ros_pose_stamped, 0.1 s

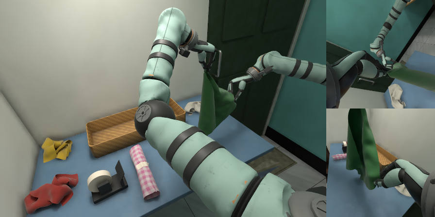R 564 -114 969, -32 49 -81, 80 59 4, 0, tips 13 32 105, 18 41 105, 2 39 106. L 570 29 1137, 12 -21 -97, 17 97 -19, 0, tips 12 -35 105, 19 -40 105, 5 -38 105. Base. Camera 98 397 1370, 77 -30 -56, -42 -91 -8
right_pose: {position: {x: 0.5645, y: -0.1139, z: 0.9689}, orientation: {x: -0.423, y: -0.853, z: -0.154, w: 0.265}}
right_gripper: {position: 0.0000}
right_thumb: {thumb_x: 0.0128, thumb_y: 0.0320, thumb_z: 0.1054}
right_index: {index_x: 0.0176, index_y: 0.0411, index_z: 0.1050}
right_middle: {middle_x: 0.0024, middle_y: 0.0394, middle_z: 0.1059}
left_pose: {position: {x: 0.5699, y: 0.0292, z: 1.1369}, orientation: {x: 0.077, y: 0.990, z: -0.099, w: 0.067}}
left_gripper: {position: 0.0000}
left_thumb: {thumb_x: 0.0121, thumb_y: -0.0348, thumb_z: 0.1050}
left_index: {index_x: 0.0186, index_y: -0.0397, index_z: 0.1047}
left_middle: {middle_x: 0.0050, middle_y: -0.0381, middle_z: 0.1053}
base: {forward: 0.0000, left: 0.0000, turn_left: 0.000}

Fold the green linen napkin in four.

right_pose: {position: {x: 0.5710, y: -0.1325, z: 0.9808}, orientation: {x: -0.437, y: -0.856, z: -0.144, w: 0.237}}
right_thumb: {thumb_x: 0.0148, thumb_y: 0.0567, thumb_z: 0.0948}
right_index: {index_x: 0.0160, index_y: 0.0262, index_z: 0.0975}
right_middle: {middle_x: 0.0040, middle_y: 0.0323, middle_z: 0.1020}
left_pose: {position: {x: 0.5769, y: 0.0291, z: 1.1295}, orientation: {x: 0.078, y: 0.988, z: -0.105, w: 0.084}}
left_thumb: {thumb_x: 0.0148, thumb_y: -0.0566, thumb_z: 0.0952}
left_index: {index_x: 0.0157, index_y: -0.0267, index_z: 0.0987}
left_middle: {middle_x: 0.0039, middle_y: -0.0312, middle_z: 0.1014}
